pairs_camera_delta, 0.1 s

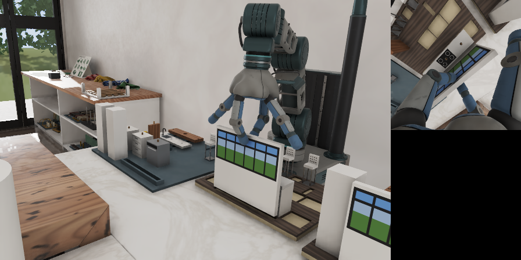R 124 17 735, -7 97 24, -76 10 -64, 5, tips 0 -12 157, 126 0 136, 0 13 157, -125 0 137. Base. Camera 404, 3 -96 -28

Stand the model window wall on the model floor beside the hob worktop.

position x=+0 y=+1 z=+1 grip=-5 thumb thumb_x=+0 thumb_y=+23 thumb_z=-14 index index_x=+1 index_y=+0 index_z=-1 middle middle_x=+0 middle_y=-37 middle_z=-29 ring ring_x=+0 ring_y=+0 ring_z=+0 | base forward=+0 left=+0 turn_left=+0.0
